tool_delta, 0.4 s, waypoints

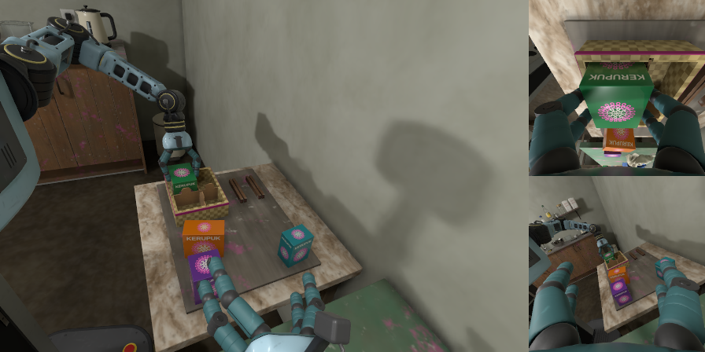R 26 305 196, -22 16 96, 92 36 15, 112, tips 19 -66 131, 19 66 131, -19 66 131, -19 -66 131. L -210 506 698, 15 93 -33, 91 0 42, 66, tips 19 41 131, 19 -41 131, -19 -41 131, -19 41 131. Base. Camera 1360, 6 57 82, 99 -10 0

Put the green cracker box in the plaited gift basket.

R500500500500500500500 L500500500500500500517t500509500i500492500m500492500r500509500 B500500500
